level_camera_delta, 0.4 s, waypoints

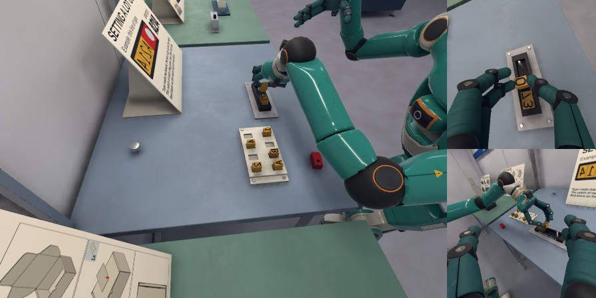R 298 265 729, -55 23 -80, -77 23 60, 126, tips 0 -75 146, 12 74 147, -12 74 147. L 138 413 624, -11 74 67, 96 26 -13, 19, tips 0 16 146, 12 -24 146, -12 -16 148. Base. Camera 495, 0 77 64, 100 0 0

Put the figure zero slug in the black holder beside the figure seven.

L499519498500502502485t500492497i500500500m500513495 B500500500
